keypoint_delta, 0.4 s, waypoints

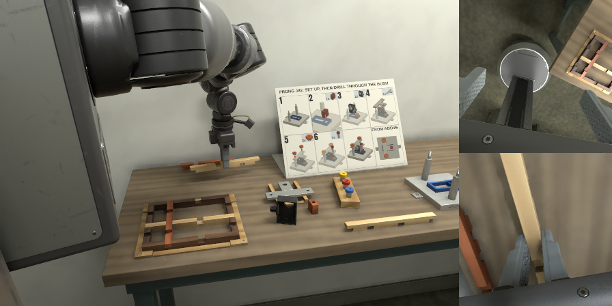R -37 472 974, 0 100 0, 24 0 -97, 15. L -464 46 663, 0 100 0, 93 0 37, 110. Base. Camera 525, -2 41 91, 100 5 0

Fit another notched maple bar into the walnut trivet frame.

R485471446494500480506500519 L500500499501499500501499500 B500500500
